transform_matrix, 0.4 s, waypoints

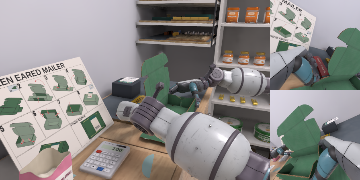R 634 -80 45, -2 90 -44, 100 2 -1, 119, tips 17 -18 148, 31 136 149, 8 132 152. L 727 170 59, 1 -84 -55, -100 -1 0, 25, tips 21 -36 153, 30 -81 155, 6 -81 154. Base. Camera 404 890 422, 41 -86 -31, -90 -43 1
right matrix: 0.000 1.000 -0.018 0.634 0.445 0.016 0.896 -0.080 0.896 -0.008 -0.445 0.045; gripper: 0.119; thumb: 0.017 -0.018 0.148; index: 0.031 0.136 0.149; middle: 0.008 0.132 0.152
left matrix: 0.002 -1.000 0.006 0.727 -0.548 -0.006 -0.836 0.170 0.836 -0.002 -0.548 0.059; gripper: 0.025; thumb: 0.021 -0.036 0.153; index: 0.030 -0.081 0.155; middle: 0.006 -0.081 0.154
base: 0.000 0.000 0.000

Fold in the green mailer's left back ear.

right matrix: -0.010 1.000 -0.015 0.634 0.445 0.018 0.895 -0.080 0.895 0.002 -0.445 0.043; gripper: 0.117; thumb: 0.012 0.001 0.152; index: 0.030 0.115 0.156; middle: 0.007 0.125 0.153
left matrix: 0.001 -1.000 0.006 0.701 -0.510 -0.006 -0.860 0.140 0.860 -0.002 -0.510 0.059; gripper: 0.026; thumb: 0.021 -0.035 0.153; index: 0.030 -0.080 0.155
